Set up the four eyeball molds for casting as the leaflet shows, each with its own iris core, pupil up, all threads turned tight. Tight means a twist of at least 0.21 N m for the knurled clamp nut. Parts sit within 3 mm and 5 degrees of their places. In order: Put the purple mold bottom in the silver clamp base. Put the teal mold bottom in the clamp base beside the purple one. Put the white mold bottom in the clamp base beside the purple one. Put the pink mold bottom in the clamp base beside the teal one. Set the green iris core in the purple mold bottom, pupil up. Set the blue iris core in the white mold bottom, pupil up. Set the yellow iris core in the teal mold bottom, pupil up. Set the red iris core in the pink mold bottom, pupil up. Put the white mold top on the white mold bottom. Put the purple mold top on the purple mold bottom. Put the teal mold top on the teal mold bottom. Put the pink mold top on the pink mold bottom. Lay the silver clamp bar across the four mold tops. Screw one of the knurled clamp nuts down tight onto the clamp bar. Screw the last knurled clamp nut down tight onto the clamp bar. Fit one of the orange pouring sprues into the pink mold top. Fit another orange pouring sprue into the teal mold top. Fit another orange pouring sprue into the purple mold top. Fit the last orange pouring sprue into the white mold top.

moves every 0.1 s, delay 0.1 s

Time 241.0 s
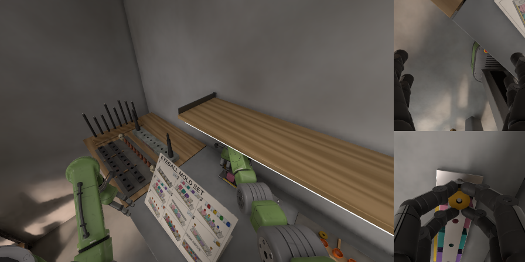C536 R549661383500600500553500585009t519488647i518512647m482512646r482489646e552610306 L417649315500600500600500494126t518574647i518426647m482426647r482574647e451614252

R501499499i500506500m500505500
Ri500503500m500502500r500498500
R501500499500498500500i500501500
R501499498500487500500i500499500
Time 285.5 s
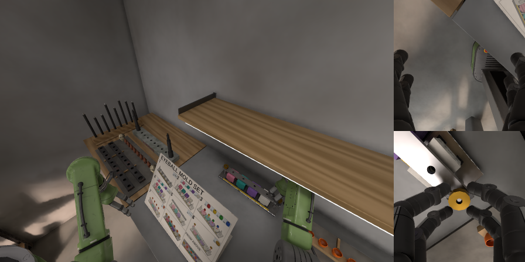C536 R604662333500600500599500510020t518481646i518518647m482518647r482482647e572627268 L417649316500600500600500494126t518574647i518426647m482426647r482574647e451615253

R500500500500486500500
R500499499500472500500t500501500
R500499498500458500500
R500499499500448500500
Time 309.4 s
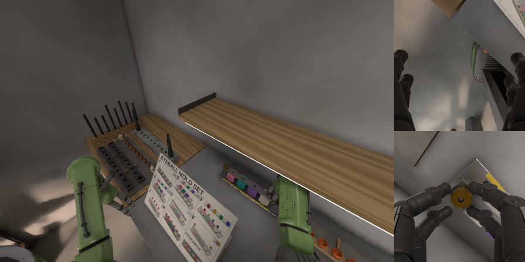C536 R604660333523597502403523496020t518482646i518519647m482518646r482482647e565616260 L417649316500600500600500494126t518574647i518426647m482426647r482574647e451614253

R498489498501500482500
R495492495499498487500
R493496490495496493500
R495499486493494497500e497503496
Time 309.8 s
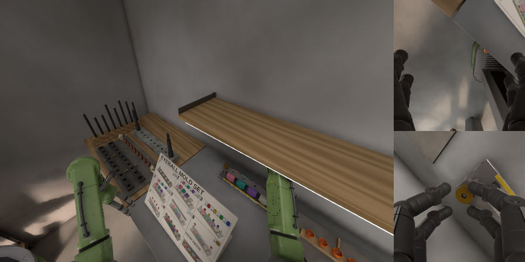C536 R603656331540592502409540493020t518482646i518519647m482518646r482482647e561617257 L417649316500600500600500494126t518574647i518426647m482426647r482574647e451614253

R500500483492494499500e498506496
R509500480490493499500e501504495
R519500477488491499500t500497500i500502499m500503500r500497499e503500495
R529501473486489499500t500492500i500507499m500508500r500492499e505501495
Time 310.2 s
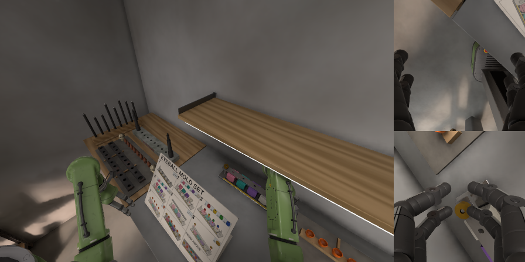C536 R605656324543590495411541479020t518482646i518519647m482518646r482482647e561619255 L417649316500600500600500494126t518574647i518426647m482426647r482574647e451614253

R538501470485487499500i500507500r500492500e507501495
R543502469485487500500e508502496
R545503468485487501500e509503497
R545504466485487501500
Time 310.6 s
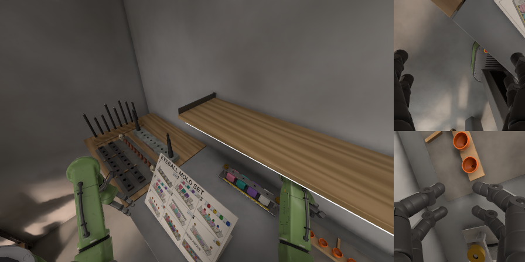C536 R623657310545588483418532452035t518474646i518525647m482525646r482474647e564620253 L417649316500600500600500494126t518574647i518426647m482426647r482574647e451614253

R544504466485487501500
R541505464485487502500
R539505462486488502500
R533504462487489502500
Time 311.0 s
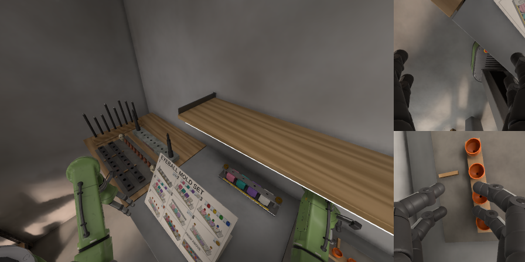C536 R641659295546585473428518433035t518474646i518525647m482526646r482474647e567620251 L416649316500600500600500494126t518574647i518426647m482426647r482574647e451614253

R526503465489490502500
R519503469490492502500
R514503471492494502500
R510502476494495501500e499507494
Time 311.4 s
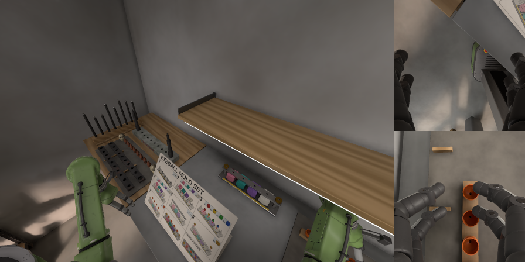C536 R650661282546582467437504423035t518474646i518525647m482526646r482474647e568620248 L416649316500600500600500494126t518574647i518426647m482426647r482574647e450614253

R507501481495496501500
R504501488
R501500495
hold
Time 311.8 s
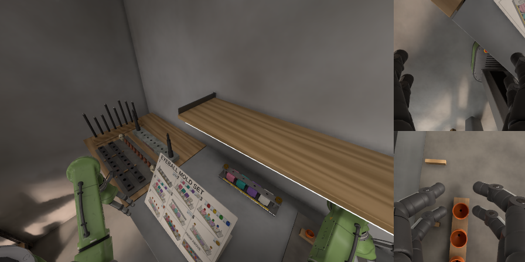C536 R652661277547581465440500420035t518474646i518525647m482526646r482474647e568622246 L417649316500600500600500494126t518574647i518426647m482426647r482574647e450614253

hold
hold
hold
R500500499
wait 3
R499507498
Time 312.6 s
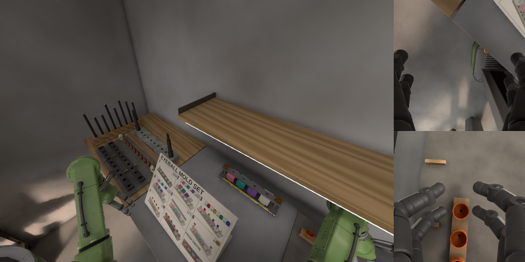C536 R652661277547581465439500420035t518474646i518525647m482526646r482474647e568622246 L416649316500600500600500494126t518574647i518426647m482426647r482574647e450614253

R499514498
R499517499
R499514499
R499508499
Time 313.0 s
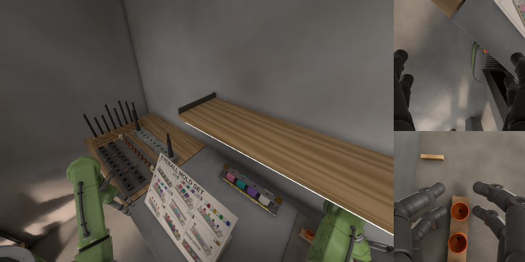C536 R652667277547581464439500421035t518474646i518525647m482526646r482474647e567623246 L416649316500600500600500494126t518574647i518426647m482426647r482574647e451614253

hold
hold
R500499499t500502500i500497500m500497500r500503500
Rt500504500i500495500m500495500r500505500
Rt500504500i500495500r500505500
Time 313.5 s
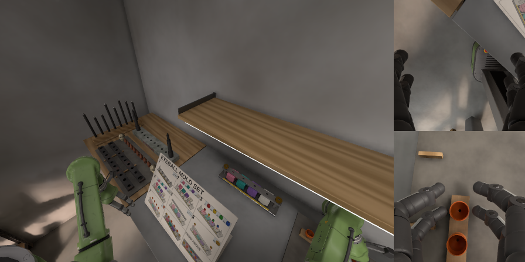C536 R652668277547581465439500420033t518475646i518524647m482525646r482475647e567624246 L416649316500600500600500494126t518574647i518426647m482426647r482574647e451614253

R500500499t500504500i500495500m500495500r500505500
Rt501500500i500499500m500499500r500501500
Rt500505498i500491497m500491497r500509497
Rt500512496i500482493m500482493r500518493
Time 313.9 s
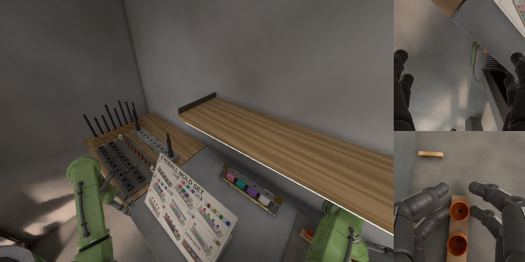C536 R652668277547581465439500420025t519479646i518520647m482521647r482479647e567624246 L416649316500600500600500494126t518574647i518426647m482426647r482574647e451614253

Rt500516493i500476489m500475489r500525489
Rt500512495i500483492m500477490r500524490
Rt500503499i500496498m500481493r500520492
Rt500491505i500516507m500500502r500501501
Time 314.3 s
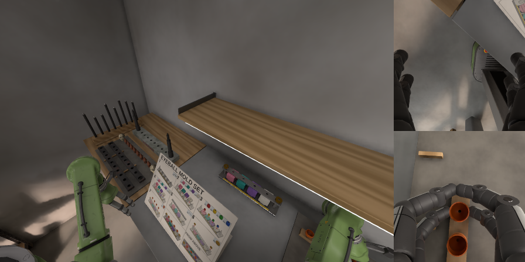C536 R652669277547581465439500420000t519491642i518503640m482518645r482481646e567624246 L416649316500600500600500494126t518574647i518426647m482426647r482574647e450614253

hold
hold
Rr500503500
Rm500497499
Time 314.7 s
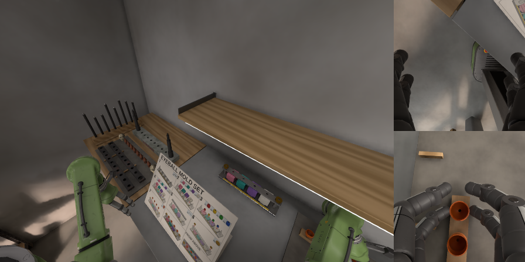C536 R652668277547581465439500420018t519483646i518517646m482520648r482479647e567624246 L417649316500600500600500494126t518574647i518426647m482426647r482574647e451614253

Rr500504499
R500499499m500496499
R500493499m500496499r500505499
R500486499
R500483499m500495499
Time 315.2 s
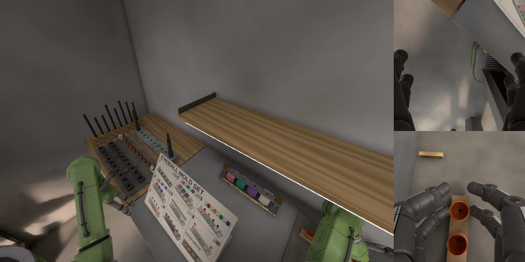C536 R652667277547581465439500420020t519482647i518518647m482520647r482480647e567624246 L416649316500600500600500494126t518574647i518426647m482426647r482574647e450614253

R500485499m500495498r500506498
R499491499
Rm500494498
R500499499r500506498
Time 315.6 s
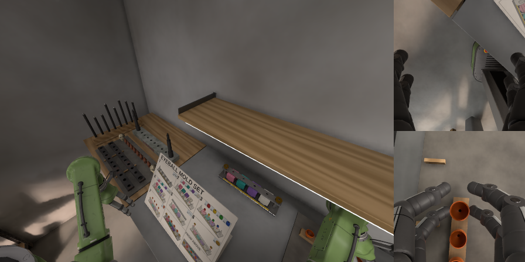C536 R652662277547581465439500420020t519482647i518518647m482520647r482480647e568622246 L417649316500600500600500494126t518574647i518426647m482426647r482574647e451614253

hold
Rm500493498
R499498499499499500500r500507498
R496492504499498501500m500492498
R491487510498496503500r500507497
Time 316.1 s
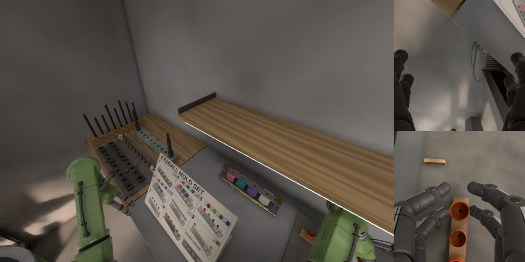C536 R651661277547581464440500420020t519482647i518518647m482520647r482481647e568621246 L416649316500600500600500494126t518574647i518426647m482426647r482574647e450614253

R487487516498493504500
R484490520498491505500m500492497e501498507
R479493526498488507500m500491497r500508497e501500508
R475495530497486508500e500500509
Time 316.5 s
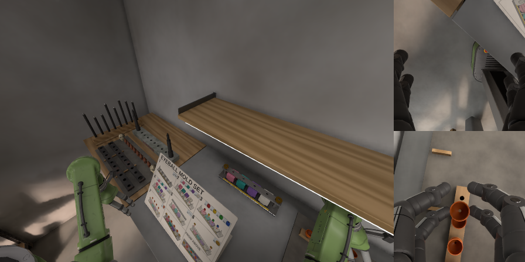C536 R646657285546582467449494414020t519482647i518518647m482520647r482480647e568620249 L417649316500600500600500494126t518574647i518426647m482426647r482574647e451614253

R472496532498485508500e498497509
R469497533499484509500e497497508
R467498532499483509500m500491497r500509497e497499507
R467499530499483508500r500509498e496500507
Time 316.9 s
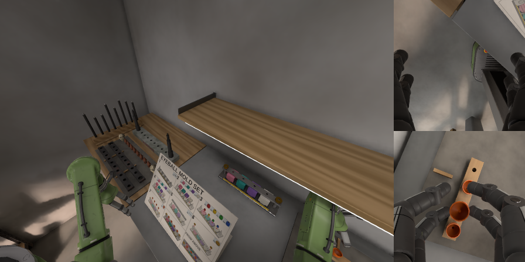C536 R633656299543587474471486405020t519482647i518518647m482519647r482480646e566619252 L416649316500600500600500494126t518574647i518426647m482426647r482574647e451615253

R468501529500483507500
R467503529501483507500m500490497r500510497
R467504527501483507500r500510497
R466504527501482507500r500511497
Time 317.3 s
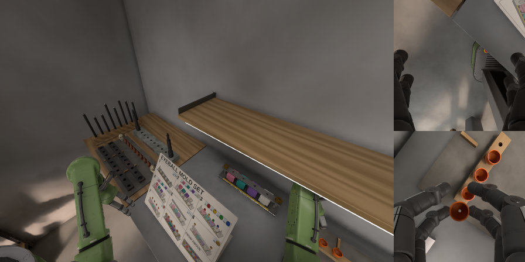C536 R619656311539590484497484401020t519482647i518518647m482519647r482480647e564619254 L417649316500600500600500494126t518574647i518426647m482426647r482574647e451614253

R467504526502482506500
R468504525503482505500
R468503525503482504500
R469501525504483504500r500511496
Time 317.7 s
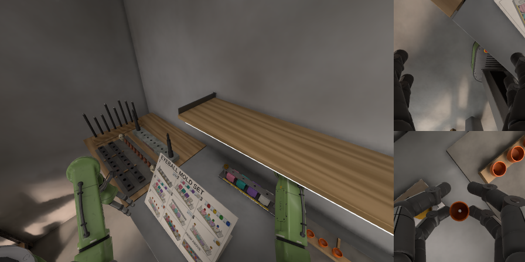C536 R607658321536593494520486403020t519482647i518518647m482519647r482480647e562619254 L417649316500600500600500494126t518574647i518426647m482426647r482574647e451614253

R469501525504483504500m500489497r500512496
R470501524504482503500
R471500524505482503500
R472499524506482503500
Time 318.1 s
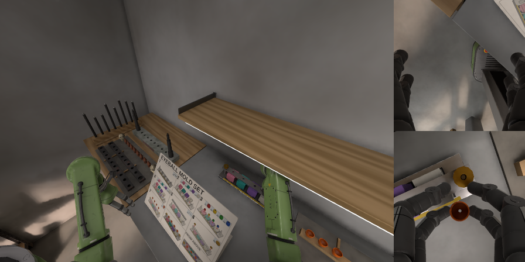C536 R592659334531595508547492412020t519482647i518518647m482519647r482481647e560621256 L417649316500600500600500494126t518574647i518426647m482426647r482574647e451614253

R472498524506483502500r500512496
R472498523506483501500m500488496
R473497523507483500500
R474496523507483500500r500513496
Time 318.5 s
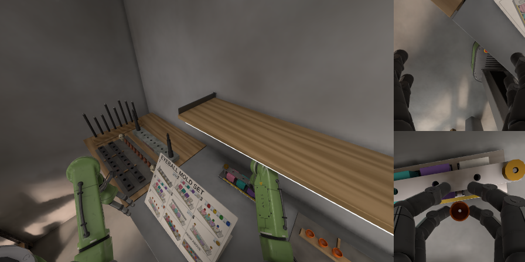C536 R580658344525594522568499426020t519482647i518518647m482519647r482481647e558623257 L417649316500600500600500494126t518574647i518426647m482426647r482574647e451614253

R474495524507483500500
R474494525508483499500
R475493526508483498500m500487496
R477492526508484498500r500513495
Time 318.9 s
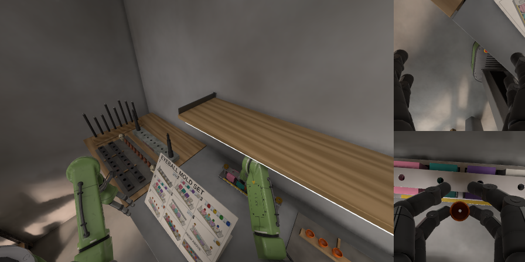C536 R570657354520592535582504443020t519482647i518518647m482519647r482481647e556624259 L417649316500600500600500494126t518574647i518426647m482426647r482574647e451614253

R481492525508485498500
R485493523507487497500
R489495520506489497500r500513495
R492495518505491497500m500486495
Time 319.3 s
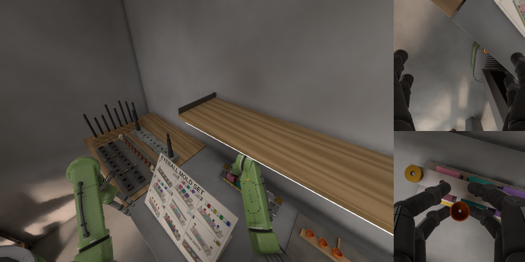C536 R562654365514587547592505462020t519482647i518518647m482519647r482481647e555625263 L417649316500600500600500494126t518574647i518426647m482426647r482574647e451614253

R496497517505492497500
R497497518505492496500r500514495
R498499516505493496500
R498499513504495497500
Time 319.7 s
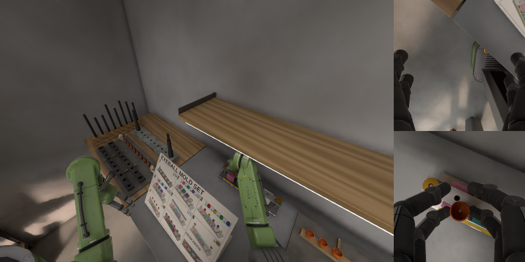C536 R558652374512583555597502475020t519482647i518518647m482519647r482481647e554625267 L417649316500600500600500494126t518574647i518426647m482426647r482574647e451614253

R499500507503497498500m500485495
hold
hold
hold
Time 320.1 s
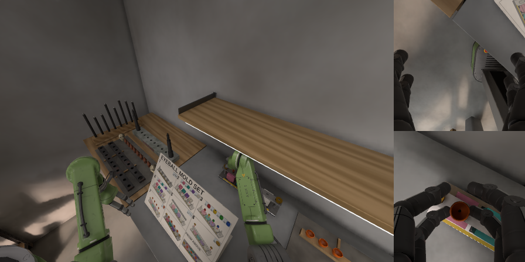C536 R558653377512581558598500479020t519482647i518518647m482519647r482481647e554625267 L417649316500600500600500494126t518574647i518426647m482426647r482574647e451614252

hold
hold
R502500499m500484494
Rr500515495
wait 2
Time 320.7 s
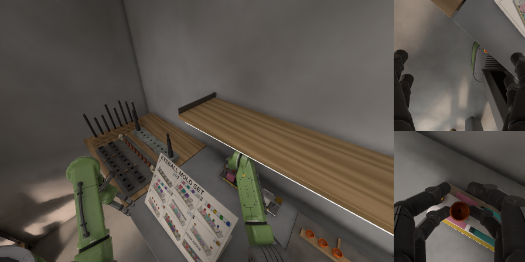C536 R558653377512580558598500479020t519482647i518518647m482519647r482481647e554625267 L417649316500600500600500494126t518574647i518426647m482426647r482574647e451614253

R501502499499500500500
R501506500
R501508500m500484494
R500508500
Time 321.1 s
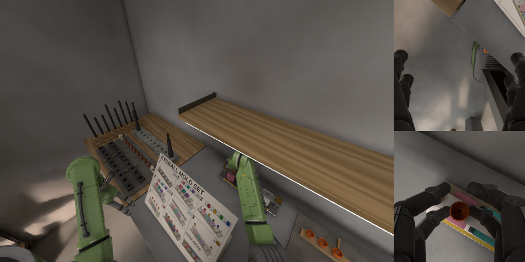C536 R558654377512581557598500479020t519482647i518518647m482519647r482481647e554625267 L417649316500600500600500494126t518574647i518426647m482426647r482574647e451614253

R500508499r500516495
R500508499
Rm500483494
hold
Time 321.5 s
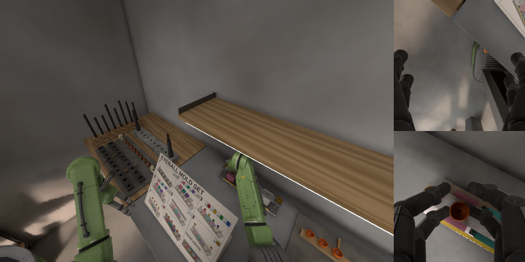C536 R558658377512581557598500479020t519482647i518518647m482519646r482481647e554627267 L417649316500600500600500494126t518574647i518426647m482426647r482574647e451614253

Rr500517494
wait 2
Rt500497500i500503500m500486495r500515494
Rt500493500i500507500m500491496r500510495
Rm500492496r500509495
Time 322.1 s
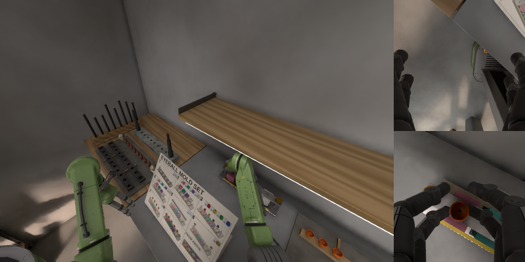C536 R558658377512581557598500479023t519480647i518520647m482519646r482481647e554627267 L417649316500600500600500494126t518574647i518426647m482426647r482574647e451614253

Rm500493496r500507495
Rm500494497r500506496
Rm500495497r500505497
Rm500496498r500504498
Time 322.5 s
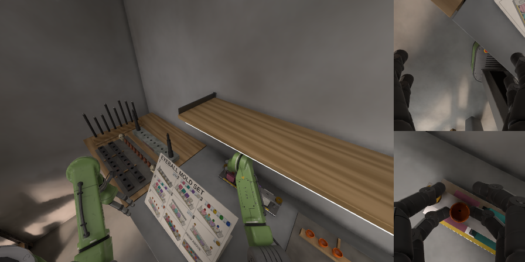C536 R558658377512581557598500479034t519475647i518525647m482520645r482480644e554627267 L417649316500600500600500494126t518574647i518426647m482426647r482574647e451614253

Rm500497499r500503499
Rm500498499r500503499
Rm500499500r500502500
Rm500499500r500501500
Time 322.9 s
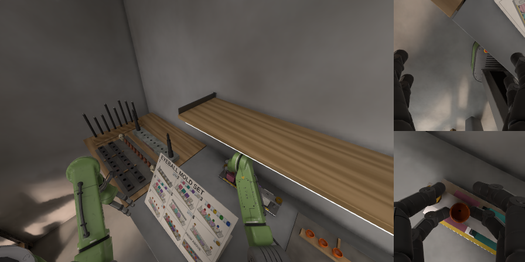C536 R558658377512581557598500479034t519475647i518525647m482521645r482480644e554627267 L417649316500600500600500494126t518574647i518426647m482426647r482574647e451614253

Rm500500501r500500501
Rr500499501
R501498499m500501500r500498501
R501497499m500502500r500498501
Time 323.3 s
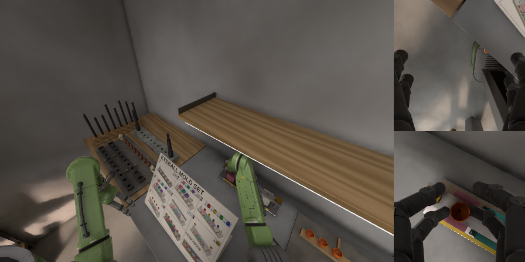C536 R558658377512581557598500479034t519475647i518525647m482521646r482479646e554627267 L417649316500600500600500494126t518574647i518426647m482426647r482574647e451614253

R500495499m500503501r500497501
R500493499m500503501r500497501
R500490499
R502490498
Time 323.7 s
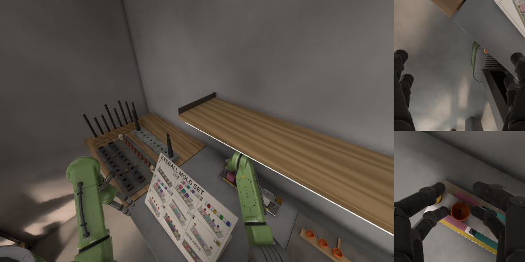C536 R558655377512581557598500479034t519475647i518525647m482524646r482476647e554626267 L417649316500600500600500494126t518574647i518426647m482426647r482574647e451614253

R506492496499503500500
R511494494498506501500
R515496492498508502500
R519497490498509502500
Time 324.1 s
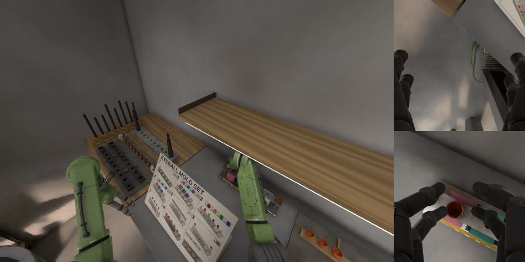C536 R562653376515582555596501472034t519475647i518525647m482524647r482475647e555625267 L417649316500600500600500494126t518574647i518426647m482426647r482574647e451614253

R523499487497511503500
R527500484496514503500t500499500i500501500m500502500r500499500
R529502482496516503500
R530503481496517502500m500501500
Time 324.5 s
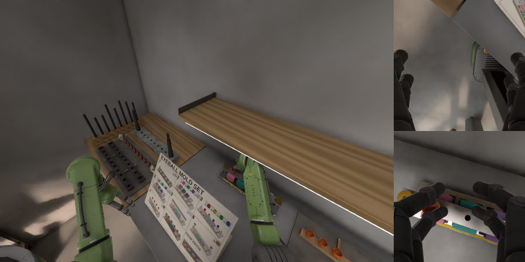C536 R573653369521585548589503455035t519474647i518526647m482526647r482475647e557624266 L417649316500600500600500494126t518574647i518426647m482426647r482574647e451614253

R530503480496517502500r500499500
R531503479496517502500
R530503479497517502500
R529503478497518501500
